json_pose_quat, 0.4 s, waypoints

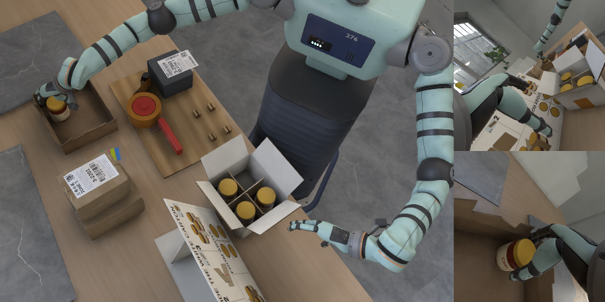R 513 -690 77, -13 -5 -99, 39 -92 0, 70, tips 13 -2 104, 18 81 106, 3 80 105. L 594 149 237, 4 -42 -91, -10 90 -42, 81, tips 13 10 103, 18 -89 104, 3 -89 105. Base. Camera 1031 52 1282, -46 -15 -88, -45 89 8
{"right": {"position": [0.513, -0.690, 0.077], "rotation": [0.012, 0.978, 0.198, -0.068], "gripper": 0.070, "thumb": [0.013, -0.002, 0.104], "index": [0.018, 0.081, 0.106], "middle": [0.003, 0.080, 0.105]}, "left": {"position": [0.594, 0.149, 0.237], "rotation": [0.012, -0.052, 0.975, -0.215], "gripper": 0.081, "thumb": [0.013, 0.010, 0.103], "index": [0.018, -0.089, 0.104], "middle": [0.003, -0.089, 0.105]}, "base": [0.000, 0.000, 0.000]}

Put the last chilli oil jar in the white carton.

{"right": {"position": [0.512, -0.691, 0.077], "gripper": 0.060, "thumb": [0.013, 0.003, 0.105], "index": [0.018, 0.077, 0.106], "middle": [0.003, 0.074, 0.105]}}
